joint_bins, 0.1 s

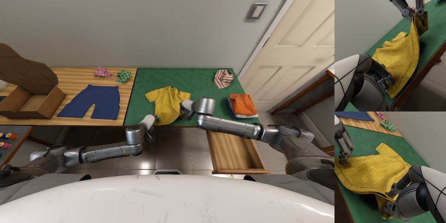R joints 31 46 -65 125 18 -66 53, 516 -106 880, 0 0 -100, 86 50 0, 0, tips 18 48 134, 28 58 137, 3 50 134, -11 49 130. L joints 19 42 -73 119 -20 -60 74, 469 88 820, 22 -8 -97, -91 35 -23, 45, tips 14 -20 134, 25 -82 136, 6 -82 135, -11 -82 131. Torso joints 810. Base. Head 0 56. Camera 125 0 1497, 56 0 -83, 0 -100 0

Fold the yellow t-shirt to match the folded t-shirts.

128 128 128 128 128 128 128 0 128 128 128 128 128 128 128 128 128 128 128 128 124 127 130 123 118 134 133 112 128 128 128 128 128 128 128 128 128 128 128 128 128 128 128 128 128 128
